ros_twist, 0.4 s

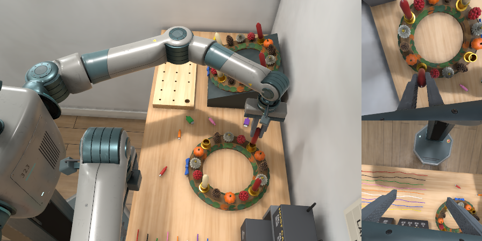R 412 -102 378, 0 0 -100, 0 100 0, 128. L 759 297 140, 0 0 -100, -100 2 0, 19. Base. Camera 578 -341 1091, -9 57 -82, 99 14 -1

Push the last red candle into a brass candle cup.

right_twist: {linear: {x: 0.000, y: 0.000, z: 0.000}, angular: {x: 0.00, y: 0.00, z: 0.00}}
right_gripper: {position: 0.128}
left_twist: {linear: {x: -0.001, y: 0.001, z: -0.032}, angular: {x: 0.00, y: 0.00, z: 0.00}}
left_gripper: {position: 0.000}
cmd_vel: {linear: {x: 0.000, y: 0.000}, angular: {z: 0.000}}
